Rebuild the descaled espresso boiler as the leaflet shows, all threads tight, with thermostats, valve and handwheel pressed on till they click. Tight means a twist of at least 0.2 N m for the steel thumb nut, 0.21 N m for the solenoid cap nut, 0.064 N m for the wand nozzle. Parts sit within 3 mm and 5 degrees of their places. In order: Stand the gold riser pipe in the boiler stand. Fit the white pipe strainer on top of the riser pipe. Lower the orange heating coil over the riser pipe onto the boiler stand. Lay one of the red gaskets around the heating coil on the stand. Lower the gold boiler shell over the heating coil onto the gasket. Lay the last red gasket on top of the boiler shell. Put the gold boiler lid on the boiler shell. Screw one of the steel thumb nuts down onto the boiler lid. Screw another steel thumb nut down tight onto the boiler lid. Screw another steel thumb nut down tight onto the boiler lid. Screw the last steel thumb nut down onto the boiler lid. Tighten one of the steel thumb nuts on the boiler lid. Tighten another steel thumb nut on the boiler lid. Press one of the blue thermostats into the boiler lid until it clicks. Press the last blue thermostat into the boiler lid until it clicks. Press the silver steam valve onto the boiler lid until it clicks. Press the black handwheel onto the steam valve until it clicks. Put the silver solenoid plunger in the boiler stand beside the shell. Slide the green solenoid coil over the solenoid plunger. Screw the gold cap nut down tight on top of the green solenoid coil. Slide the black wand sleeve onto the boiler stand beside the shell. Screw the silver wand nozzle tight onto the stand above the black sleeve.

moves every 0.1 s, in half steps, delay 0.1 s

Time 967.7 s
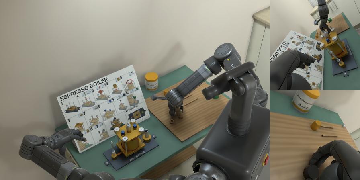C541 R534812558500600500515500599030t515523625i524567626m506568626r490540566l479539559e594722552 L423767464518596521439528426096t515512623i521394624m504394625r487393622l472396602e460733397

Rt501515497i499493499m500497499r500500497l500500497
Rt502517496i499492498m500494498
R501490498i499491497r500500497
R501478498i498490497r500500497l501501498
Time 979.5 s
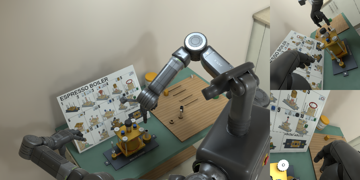C541 R501774518498600500507500600039t515507624i515577625m506543575r490540566l479539560e557697538 L423767464519596522439529426096t515512623i521394624m504394625r487393622l472396602e460733396

R586540563501496498500t500511500i500494500e585516544
R585542560t500510500i500496500e589534541
R584544562501498498500t500510500e601544541
R583542564500498500500t500503499i500493498m500500499e610550533
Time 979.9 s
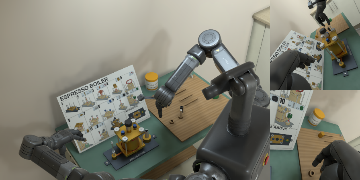C541 R519784531499600500504500600021t515520625i515567626m506543575r490540566l479539560e575701547 L423768464519596521439528426096t515512623i521394624m504394625r487393622l472396602e460733397

R586542563500496500500t501517495i503480493m500500498r500500498l500501498e620554524
R582540558501496498500t500504500i500501500m500501500r500501500l500501500e618558514
R573536553t501509498i501495499m500500499r500500499l500500499
R555528541t499494502i498511503m500500501r500500501l500500501
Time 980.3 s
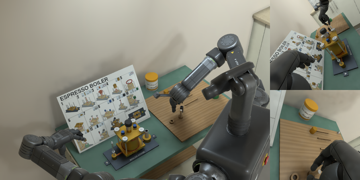C541 R536793544500600500502500600001t516533622i517554622m506543573r490540565l479539559e599712552 L423767464518596522439528426096t515512623i521394624m504394625r487393622l472396602e460732397

R536518525500498500500t500496502e553524496
R518506513
Rt500499501
hold
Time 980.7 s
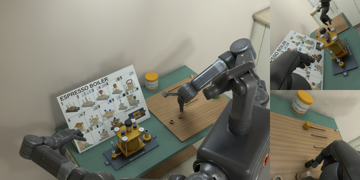C541 R545798551500600499501501600011t515528625i515564625m506543574r490540566l478539560e611717552 L423768464519596521439528426096t515512623i521394624m504394625r487393622l472396602e460733397

hold
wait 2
R499498497
R499498495
hold
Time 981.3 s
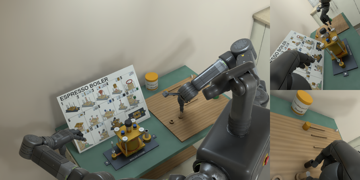C541 R544797551500600500501500600011t515528625i515565625m506543574r490540566l478539560e611717552 L423767464518596521439528426096t515512623i521394624m504394625r487393622l472396602e460733397

hold
hold
R501508498
R501518498502502501500
R502524497
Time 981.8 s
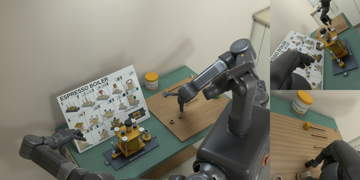C541 R544798550500600500501500600011t515528625i515565625m506543574r490540566l478539560e611717552 L423767464518596522439528426096t515512623i521394624m504394625r487393622l472396602e460733397

R502520497
R501512498
hold
hold
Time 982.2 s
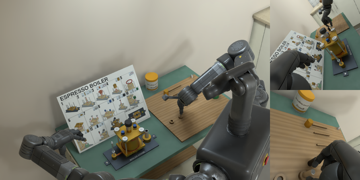C541 R544802550500600500502500600011t515528625i515565625m506543574r490540566l478539560e609719552 L423767464518596521439528426096t515512623i521394624m504394625r487393622l472396602e460733397

hold
Rt500507500i500497501
hold
Rt500507499i501496500
Rt500507500i501493500
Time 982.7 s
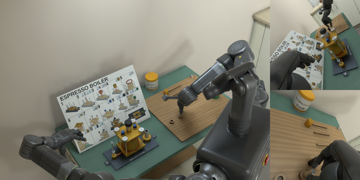C541 R544802550500600500502500600004t515534625i515562626m506543574r490540566l478539560e609719552 L423767464518596521439528426096t515512623i521394624m504394625r487393622l472396602e460733397

hold
Rt500501499i500498499
Rt501505497i501495497m500500499r500500499l500500499
Rt501508497i501493497m500500497r500500497l501500497
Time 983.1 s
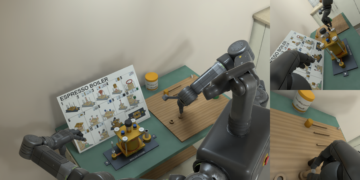C541 R544802550500600500502500600001t515536625i516559626m506543574r490540566l478539560e609719552 L423767464518596522439528426096t515512623i521394624m504394625r487393622l472396602e460733397

R501490498
R501478498m500500497r500500497l501501497
R501468498m500500497r500500497l500500498
R501468498m500500497l500500498
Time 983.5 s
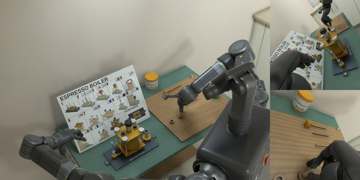C541 R544800550500600500502500600000t515537624i516559625m506544571r490540562l479540556e610719552 L423767464518596521439528426096t515512623i521394624m504394625r487393622l472396602e460733397

R501474498m500500497r500500497l500500498
hold
Rm500500497r500501498l500501498
hold
